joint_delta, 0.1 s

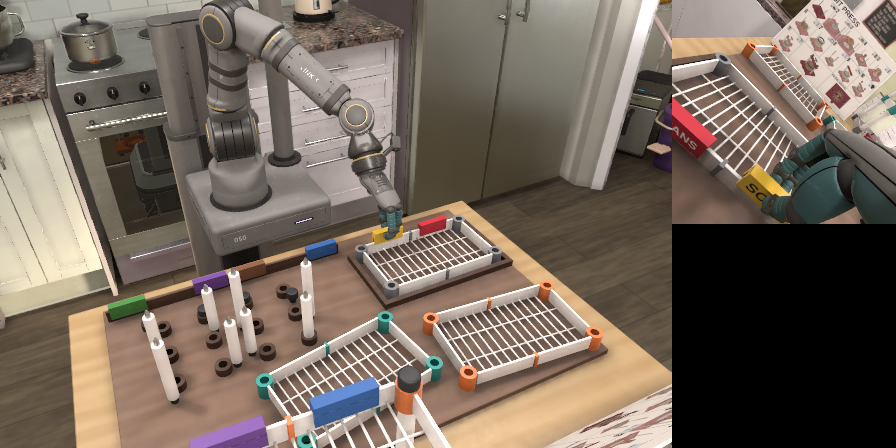R joints 10 6 42 119 -47 33 70, 452 180 60, 0 2 -100, 100 -6 0, 7, tips 12 28 105, 20 48 106, 5 49 105. Torso joints 472. Base. Camera 1175 -249 663, -75 33 -57, 43 90 -3

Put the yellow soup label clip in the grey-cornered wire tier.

R493511495506473493526493t503513496i498491497m499495497 B500500500
